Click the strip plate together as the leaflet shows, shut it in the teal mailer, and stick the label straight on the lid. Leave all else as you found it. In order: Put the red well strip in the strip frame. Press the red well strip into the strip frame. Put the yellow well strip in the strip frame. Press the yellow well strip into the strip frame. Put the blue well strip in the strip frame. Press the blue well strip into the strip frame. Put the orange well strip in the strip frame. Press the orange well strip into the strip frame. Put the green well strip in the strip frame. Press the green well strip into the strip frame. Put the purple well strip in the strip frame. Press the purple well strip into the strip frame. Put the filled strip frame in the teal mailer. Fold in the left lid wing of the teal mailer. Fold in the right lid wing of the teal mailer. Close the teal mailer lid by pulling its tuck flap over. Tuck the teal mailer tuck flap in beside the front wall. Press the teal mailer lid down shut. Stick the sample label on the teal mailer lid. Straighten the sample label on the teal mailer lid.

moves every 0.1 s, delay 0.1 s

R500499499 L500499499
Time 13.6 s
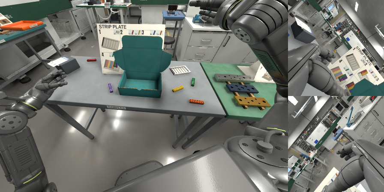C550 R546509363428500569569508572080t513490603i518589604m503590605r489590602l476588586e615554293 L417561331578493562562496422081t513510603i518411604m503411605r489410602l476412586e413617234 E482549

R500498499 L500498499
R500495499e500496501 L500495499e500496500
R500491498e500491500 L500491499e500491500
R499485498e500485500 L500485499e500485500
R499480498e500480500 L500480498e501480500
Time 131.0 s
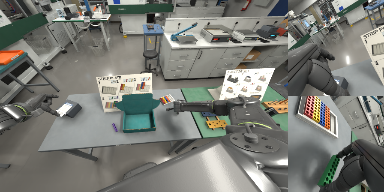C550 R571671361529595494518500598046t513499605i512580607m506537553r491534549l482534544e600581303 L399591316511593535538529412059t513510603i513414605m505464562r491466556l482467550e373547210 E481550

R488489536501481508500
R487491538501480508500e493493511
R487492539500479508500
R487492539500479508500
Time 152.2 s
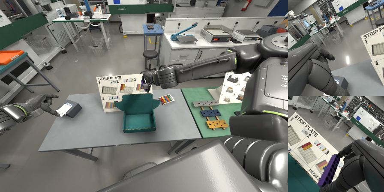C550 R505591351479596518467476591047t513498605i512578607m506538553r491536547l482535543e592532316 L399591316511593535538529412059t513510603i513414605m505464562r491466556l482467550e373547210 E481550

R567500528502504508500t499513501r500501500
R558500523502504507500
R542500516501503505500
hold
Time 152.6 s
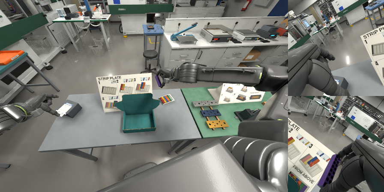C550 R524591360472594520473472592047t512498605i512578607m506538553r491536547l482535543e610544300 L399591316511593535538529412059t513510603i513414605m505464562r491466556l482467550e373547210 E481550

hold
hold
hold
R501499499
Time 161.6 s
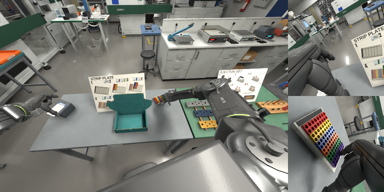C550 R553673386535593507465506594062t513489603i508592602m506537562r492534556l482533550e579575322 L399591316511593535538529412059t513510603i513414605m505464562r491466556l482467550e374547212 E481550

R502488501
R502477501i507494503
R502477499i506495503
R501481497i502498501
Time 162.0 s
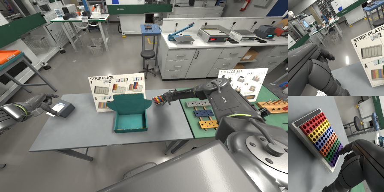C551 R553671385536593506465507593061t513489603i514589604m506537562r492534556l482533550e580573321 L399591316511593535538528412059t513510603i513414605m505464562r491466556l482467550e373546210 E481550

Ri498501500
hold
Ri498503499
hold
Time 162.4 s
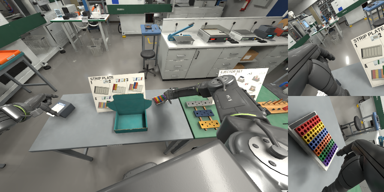C550 R554666384536593506465508593059t513489603i514586605m506537562r492534556l482533550e582570321 L399590316511593535538529412059t513510603i513414605m505464562r491466556l482467550e373547210 E481550

hold
hold
hold
hold
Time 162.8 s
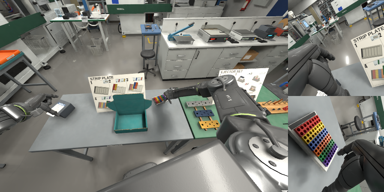C551 R553667384536593505465508593060t513489603i513588604m506537562r492534556l482533550e582570321 L399591315511593535538529412059t513510603i513414605m505464562r491466556l482467550e373547210 E481550

hold
hold
hold
R500500499
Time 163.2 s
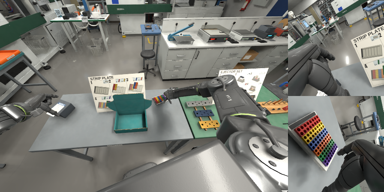C551 R553667384536593505465508593060t513489603i513588604m506537562r492534556l482533550e582570321 L399590316511593535538529412059t513510603i513414605m505464562r491466556l482467550e373547210 E481550

R500505499
R500512499
R500517499
R500519499
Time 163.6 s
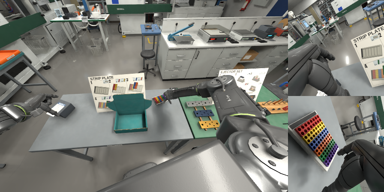C551 R553668384536593505465508593060t513489603i513588604m506537562r492534556l482533550e582571321 L399590316511593535538529412059t513510603i513414605m505464562r491466556l482467550e373547210 E481550

R500518499
R500518499500500500500
R502518498i501500500
R502519499i503500500
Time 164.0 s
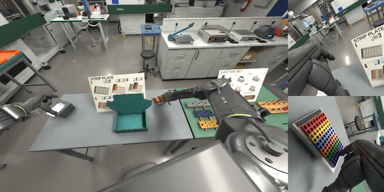C550 R553672385535593506465507593061t513489603i510589603m506537562r492534556l482533550e579575321 L399590316511593535538529412059t513510603i513414605m505464562r491466556l482467550e373547211 E481550

Ri506499501
R503513501
R503501501i507499501
R503489501i508499501
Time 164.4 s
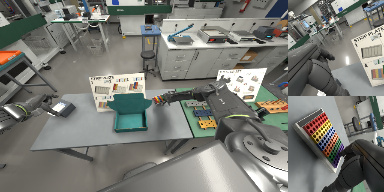C550 R553674387535593510465503594061t513489603i508589603m506537562r492534556l482533550e579577323 L399591317511593535538529412059t513510603i513414605m505464562r491466556l482467550e374547214 E481550

R503480500i509499501
R502475499e509477503
R501478497i504503499e505481503
R501484496i498504498e503488502
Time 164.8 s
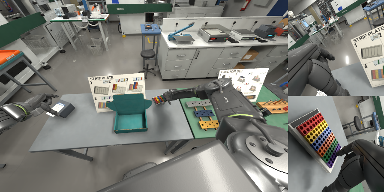C551 R553670384535593506465507593059t513489603i517585605m506537562r492534556l482533550e581573320 L399591316511593535538528412059t513510603i513414605m505464562r491466556l482467550e373546210 E481550

Ri496504498
hold
hold
Ri499504499
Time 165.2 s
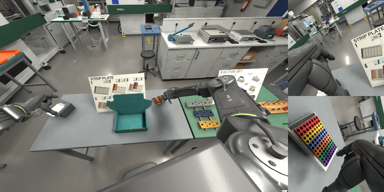C550 R553666385536593505465508593059t513489603i514585605m506537562r492534556l482533550e582570321 L399591316511593535538529412059t513510603i513414605m505464562r491466556l482467550e373547211 E481550

hold
hold
hold
R496497501499500504500
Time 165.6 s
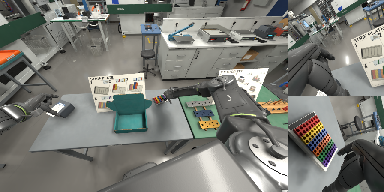C551 R553666384536593505465508593061t513489603i513589604m506537562r492534556l482533550e582570321 L399591315511593535538529412059t513510603i513414605m505464562r491466556l482467550e373547210 E481550

R490496505499499508500
R484493509498499514500
R479491511497498517500
R476489512497498520500
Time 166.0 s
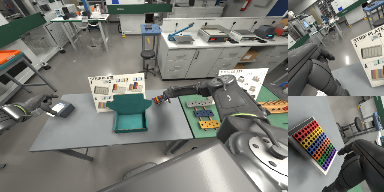C551 R551666386530595504464507593061t513489603i513589604m506537562r492534556l482533550e582570321 L399591316511593535538529412059t513510603i513414605m505464562r491466556l482467550e373547210 E481550

R475489513497499521500
R477490512498499519500
R481491511498499516500
R487493507499500511500
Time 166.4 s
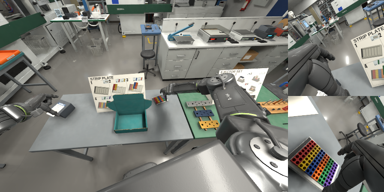C551 R543663389510600501462503592061t513489603i513589604m506537562r492534556l482533550e581569322 L399591316511593535538529412059t513510603i513414605m505464562r491466556l482467550e373547210 E481550

hold
R498498500500500503500
hold
hold
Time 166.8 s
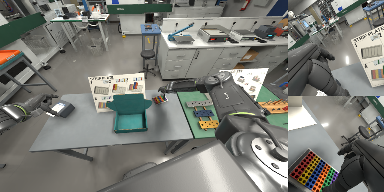C551 R539661391500600500461500592061t513489603i513589604m506537562r492534556l482533550e579568323 L399591315511593535538529412059t513510603i513414605m505464562r491466556l482467550e373547210 E481550

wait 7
R500499499
hold
hold
hold
hold
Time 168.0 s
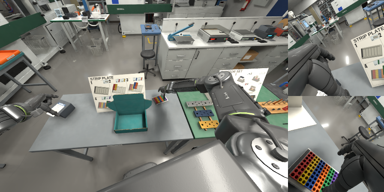C551 R539661392500600500461500592061t513489603i513589604m506537562r492534556l482533550e579568323 L399591316511593535538529412059t513510603i513414605m505464562r491466556l482467550e373547210 E481550

Ri500501500m500500501
Rt500495498i501507497m499504511r500499504l500499501
Rt499487493i503514492m498521529r499507524l500499512
Rt499482488i504518488m498555532r497537540l497516533
Rt499485488i504515489m499567517r497570529l493552533
Rt500491493i502511491m500550502r499570507l490570508
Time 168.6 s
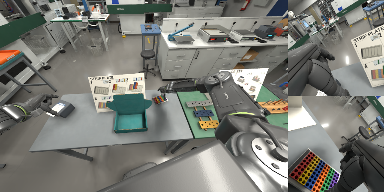C551 R539661392500600500461500592080t512478597i515601598m503556591r491540581l482532565e579568323 L399591316511593535538529412059t513510603i513414605m505464562r491466556l482467550e373547210 E481550

Rt500496496i501504495m500523494l494555490
Rm500510496r501516492l499525485
Rm500506497r500505497l501508492
R500504498t500505504i500493506m500496504r500494505l503497503
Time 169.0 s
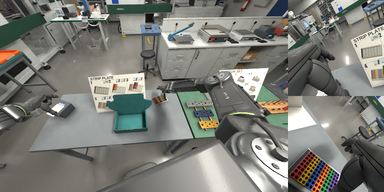C551 R539661392500600500461500592080t512469589i518610590m503607593r489609588l474601575e579568323 L399591316511593535538529412059t513510603i513414605m505464562r491466556l482467550e373547210 E481550

R499512498t500510508i500489509m500489508r500489509l502497503
R498516498t501508507i500501500m500500499r500495504l501498502
Rt500505503i500499500m500500499r500496503l500498502
R499506499501500500500t500499499i500495503m500497503r500497502l500497503
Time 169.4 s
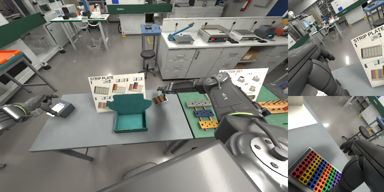C551 R539664391500600500461500592080t512476596i518603596m503602597r490602595l476600576e577570323 L399591316511593535538529412059t513510603i513414605m505464562r491466556l482467550e373547210 E481550

Rt500499499i500494504m500497503
Rt500501500i500496503m500496503
Rt500503502i500498501m500497502
Rt500504502i500498501l500499501
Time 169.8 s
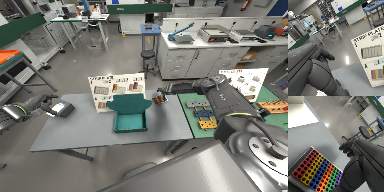C551 R538666391500600500461500592080t513477596i517600598m503602598r490599597l476597579e577571323 L399591315511593535538529412059t513510603i513414605m505464562r491466556l482467550e373547210 E481550

Rt500503502i500498502m500499501
R500507499t500501501i500500501m500499501
R501521498t500503502i500499501m500499501
R501531498t501500500i500500499
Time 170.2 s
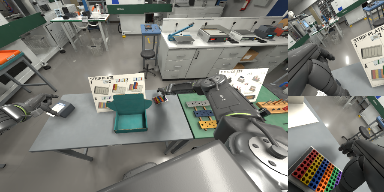C551 R538666392500600500461500592080t513481598i517598599m503599600r490599597l476596580e576572323 L399591316511593535538529412059t513510603i513414605m505464562r491466556l482467550e373547210 E481550

R501533498500500500500t500499500
R500525499i500501500
Rt500499500
R500506500
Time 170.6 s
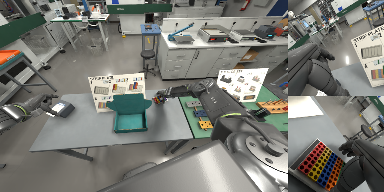C551 R539675391500600500461500592080t513480598i517598599m503598600r490599597l476596580e569577323 L399591316511593535538529412059t513510603i513414605m505464562r491466556l482467550e373547210 E481550

Ri500499500
hold
hold
R500499498
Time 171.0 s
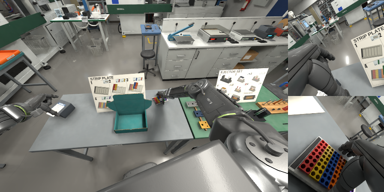C551 R539677392500600500461500592080t513480599i517598599m503598600r490599597l476596580e567578324 L399591315511593535538529412059t513510603i513414605m505464562r491466556l482467550e373547210 E481550

hold
Rt500503501i500498502m500497502r500498502l500498502
Rt500508504i500492505m500491505r500492505l500493506
Rt499511505i500488506m500487504r500488505l501490507
Ri500486504m500487502r500487503
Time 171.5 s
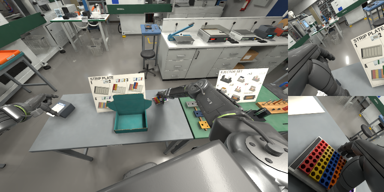C551 R539677392500600500461500592080t513485601i517594602m503594603r490595600l476592583e567578324 L399591316511593535538529412059t513510603i513414605m505464562r491466556l482467550e373547210 E481550

Rt500509503i500494502m500489501r500490501
Rt500502501i501500500m500501501r500495500l500497502
Rt500514504i500496502m500501502
Rt501527504i500488503m500498502r500496501l500498501
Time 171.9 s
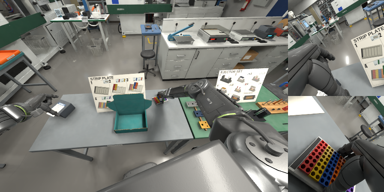C550 R539677392500600501461499592080t512489603i518587605m503586605r490585601l477585587e567578324 L399591316511593535538529412059t513510603i513414605m505464562r491466556l482467550e373547210 E481550

Rt501535503i499483503m500494501r500494501
Rt501533503
Rt501533502i499480503m500491500l500499501
hold
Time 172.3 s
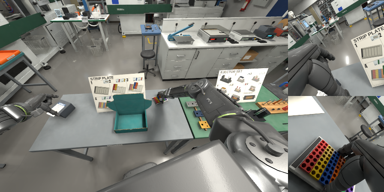C550 R539677392500600500461500592080t513492604i517587605m503587605r489586601l477583588e567578324 L399591316511593535538529412059t513510603i513414605m505464562r491466556l482467550e373547211 E481550

hold
hold
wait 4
R501500497
R501493497
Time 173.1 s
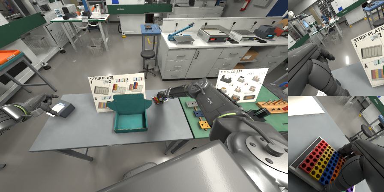C550 R539677392500600500461500592080t513492604i517587605m503586605r489586601l477581589e567578324 L399591316511593535538529412059t513510603i513414605m505464562r491466556l482467550e373547210 E481550

R501481498t500532502r501492502e521493496
R500463499e533482495
R500446499
R500433498t499532502m500493501r501494501
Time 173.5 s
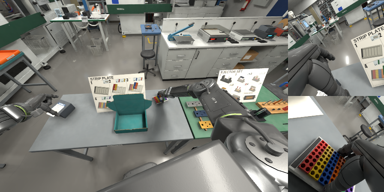C551 R539673391500600500461500592080t513492604i517586605m503586605r489585602l477581589e572576323 L399591315511593535538529412059t513510603i513414605m505464562r491466556l482467550e373547210 E481550

R500426498
R499425498
R499425497
R499425497e523458492
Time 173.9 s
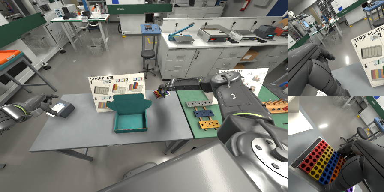C551 R539652392500600501462499592080t513492604i517586605m503586605r490586602l477581589e584564321 L399591315511593535538529412059t513510603i513414605m505464562r491466556l482467550e373547210 E481550

R500426497
R500433497
R500445497
R500463498
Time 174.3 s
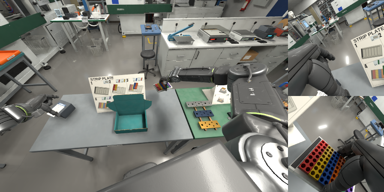C551 R539631392500600501461499592080t513492604i517586605m503586605r490586602l477581589e592554318 L399592316511593535538529412059t513510603i513414605m505464562r491466556l482467550e373547210 E481550

R500479498
hold
Rt498532502i500481503
R500498499
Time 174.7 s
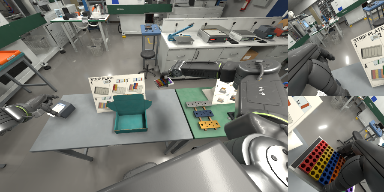C551 R539622391500600500461500592080t513492604i517586605m503586605r490586602l477581589e594550317 L399592316511593535538529412059t513510603i513414605m505464562r491466556l482467550e373547210 E481550

hold
B500501500
B498507496
B495518488
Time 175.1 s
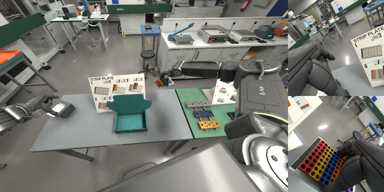C551 R538622391500600500461500592080t512492604i518586605m503586605r490586602l477581589e594550317 L399592316511593535538529412059t513510603i513414605m505464562r491466556l482467550e373547210 E481550

B492531478
B490543471
B488552466
B487558462
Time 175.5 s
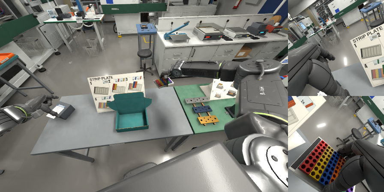C551 R537622391499600500461500592080t512492604i518586605m503586605r490586602l477581589e592550316 L398591315510593535538529412059t513510603i513414605m505464562r491466556l482467550e371547208 E481550

Rt500531502r500493501 B487560460
B487559460
B487555463
B489547467
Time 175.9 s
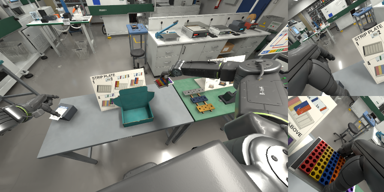C550 R539622392500600500461500592080t512492604i518586605m503586605r489586602l477581589e594550318 L399592316511593535538529412059t513510603i513414605m505464562r491466556l482467550e374547211 E481550

B491537474
B494526483
Rt501531503 B497513492
hold
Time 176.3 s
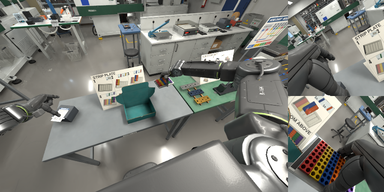C550 R539622392500600500461500592080t512492604i517586605m503586605r489586602l477581589e595550318 L400592316511593535538529412059t513510603i513414605m505464562r491466556l482467550e374547212 E481550

hold
hold
hold
hold
